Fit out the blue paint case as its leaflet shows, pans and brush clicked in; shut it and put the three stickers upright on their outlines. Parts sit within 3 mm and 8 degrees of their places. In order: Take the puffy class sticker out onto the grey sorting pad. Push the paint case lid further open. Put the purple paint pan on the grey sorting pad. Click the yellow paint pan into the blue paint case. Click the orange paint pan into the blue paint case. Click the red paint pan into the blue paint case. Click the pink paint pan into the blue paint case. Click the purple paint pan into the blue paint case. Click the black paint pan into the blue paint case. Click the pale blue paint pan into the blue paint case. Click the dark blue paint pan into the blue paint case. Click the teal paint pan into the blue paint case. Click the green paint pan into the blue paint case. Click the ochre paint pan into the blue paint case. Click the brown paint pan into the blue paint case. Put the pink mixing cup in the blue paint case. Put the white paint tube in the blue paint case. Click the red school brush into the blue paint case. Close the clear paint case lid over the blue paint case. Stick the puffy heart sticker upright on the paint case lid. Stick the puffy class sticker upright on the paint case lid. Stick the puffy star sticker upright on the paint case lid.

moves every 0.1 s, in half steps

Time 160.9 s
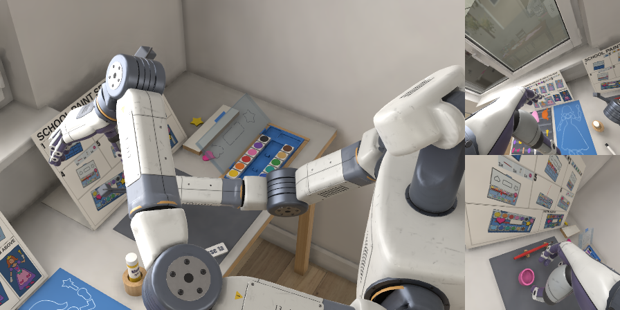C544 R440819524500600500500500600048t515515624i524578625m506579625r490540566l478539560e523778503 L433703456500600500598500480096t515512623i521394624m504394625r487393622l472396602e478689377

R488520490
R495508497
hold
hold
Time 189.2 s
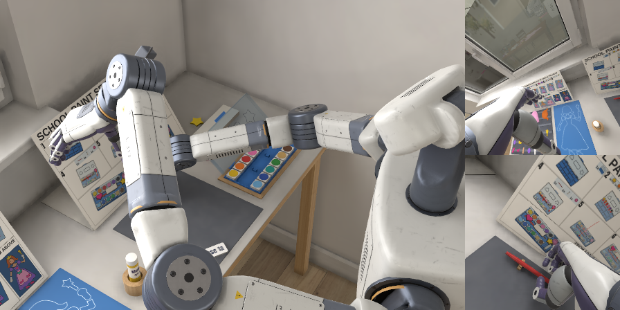C544 R437826546500600500415500552011t517528607i518565608m506543574r490540566l479539560e539761542 L433703456500600500598500480096t515512623i521394624m504394625r487393622l472396602e478689377

Re509540476
Re506540472
Re505538468
Re503538467
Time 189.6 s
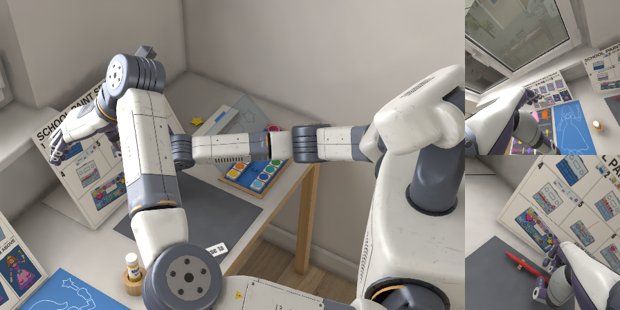C544 R437825547500600500415500552011t517528607i518565608m506543574r490540566l479539560e541769536 L433703456500600500598500480096t515512623i521394624m504394625r487393622l472396602e478688377

Re502538463
hold
R500500500e499510488
hold
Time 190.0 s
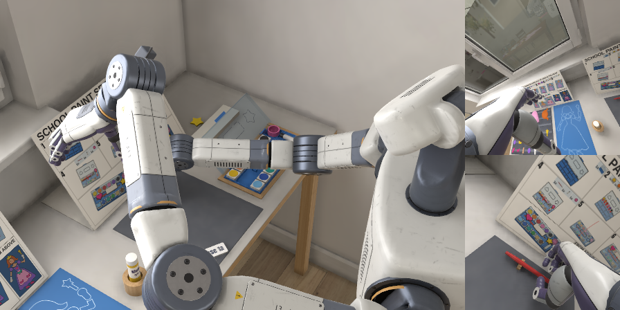C544 R437826547500600500415500552011t517528607i518565608m506543574r490540566l479539560e541775531 L433703456500600500598500480096t515512623i521394624m504394625r487393622l472396602e478689377

hold
hold
R500512500
R500522500
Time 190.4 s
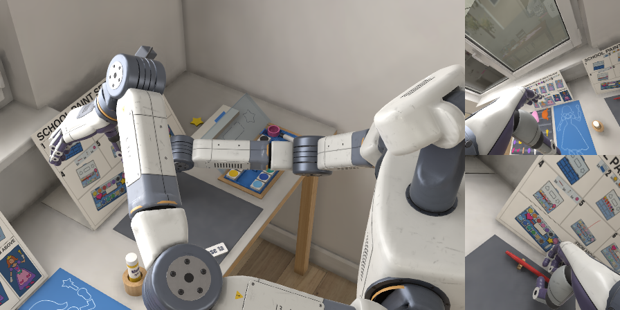C544 R437827547500600500415500552011t517528607i518565608m506543574r490540566l479539560e541775530 L433703456500600500598500480096t515512623i521394624m504394625r487393622l472396602e478689377

R500526500
R500520500
R500514500
R500510500
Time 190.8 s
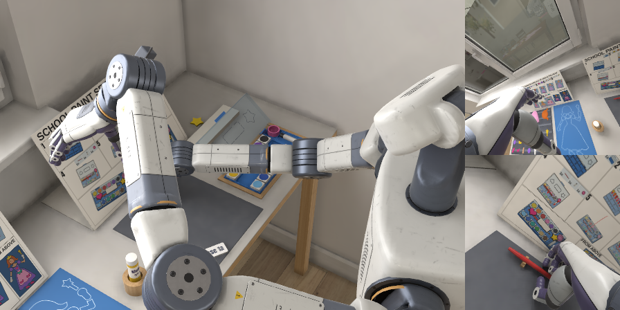C544 R437831547500600500415500552011t517528607i518565608m506543574r490540566l479539560e541776529 L433703456500600500598500480096t515512623i521394624m504394625r487393622l472396602e478689377

hold
hold
hold
Rt501505500i501494500
hold
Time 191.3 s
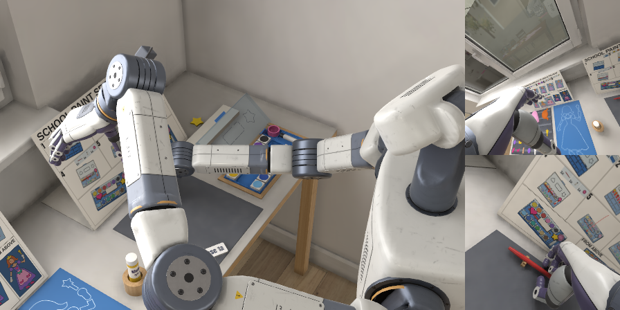C544 R437831547500600500415500552007t517530607i518562609m506543574r490540566l479539560e541776529 L433703456500600500598500480096t515512623i521394624m504394625r487393622l472396602e478689377

Ri500494499
Ri500494499
Rt500502500i501495500
Rt500502500i501495500
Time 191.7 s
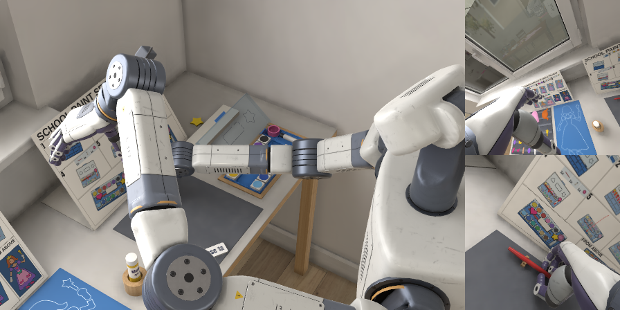C544 R437831547500600500415500552001t518534607i519556608m506543574r490540566l479539560e541776529 L433703456500600500598500480096t515512623i521394624m504394625r487393622l472396602e478689377

Rt500503500i500500499
Rt500504499i500501499
Rt500501498i500497498m500500499
Rt500502498i501494498m500500497r500500497l500500497
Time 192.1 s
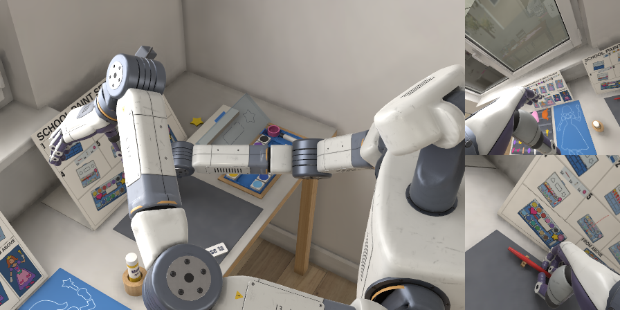C544 R437831547500600500415500552000t518535606i519556608m506543574r490540566l479539559e541776529 L433703456500600500598500480096t515512623i521394624m504394625r487393622l472396602e478689377

Rt500501498l501500497
R500498500t500502499m500500497r500500497
R502494500m500500497r500500497l501501498
R502490500m500500497l500500498
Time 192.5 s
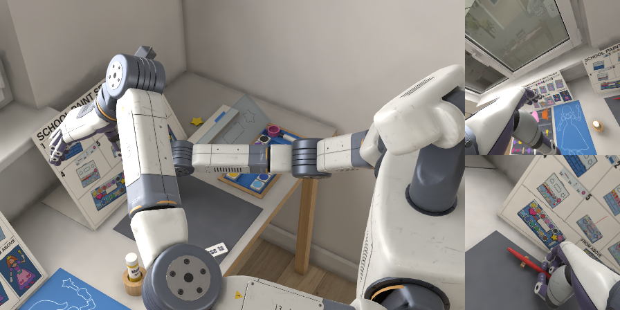C544 R437831547500600500415500552000t518535606i519555608m506544570r490540562l479540556e541776529 L433703456500600500598500480096t515512623i521394624m504394625r487393622l472396602e478689377

R502488500m500500497r500500497l500500498
R500484500m500500497l500500498
R502476500t500503499i500496499m500500497r500501498l500501498
R504468501
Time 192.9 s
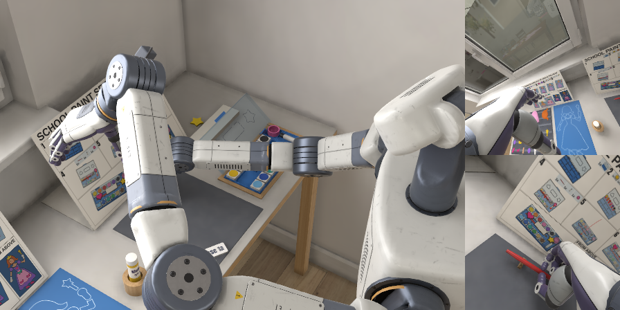C544 R437826547500600500415500552000t517535606i519554608m506544566r490540559l479540553e541775530 L433703456500600500598500480096t515512623i521394624m504394625r487393622l472396602e478689377

R525464503m500501498l500501499
R555468507i501496498r499501499
R582478511
R599490511
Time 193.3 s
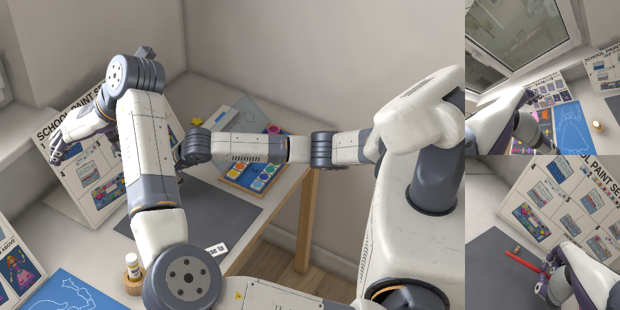C544 R450820548500600501415499552000t517535606i519554608m506545564r490541558l478541553e552776536 L433703456500600500598500480096t515512623i521394624m504394625r487393622l472396602e478689377

R605498512
R607502513
R607500513e605474543
R609500513e605462541
